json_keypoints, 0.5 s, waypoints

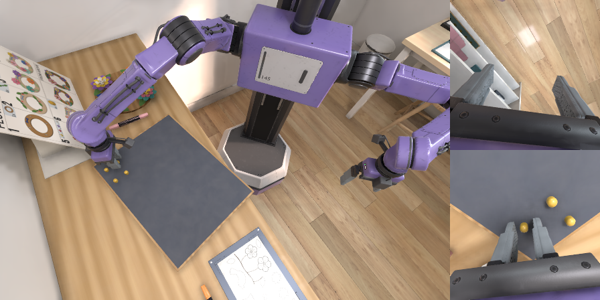R 566 -469 25, 0 0 -100, 89 46 0, 27. L 403 328 89, 0 1 -100, -11 99 1, 94. Base. Camera 782 -47 739, -47 -10 -88, -30 95 6
{"right": {"points": [565.7, -469.6, 144.5, 545.1, -480.1, 24.5, 586.7, -458.7, 24.6]}, "left": {"points": [403.1, 326.9, 209.1, 396.4, 384.2, 89.4, 408.6, 270.9, 88.8]}, "base": [0.0, 0.0, 0.000]}

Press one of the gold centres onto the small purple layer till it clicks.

{"right": {"points": [563.7, -469.1, 151.5, 555.2, -473.5, 31.5, 572.9, -464.3, 31.5]}, "left": {"points": [402.7, 327.2, 209.2, 396.1, 384.5, 89.5, 408.3, 271.1, 88.9]}, "base": [0.1, 0.0, 0.000]}
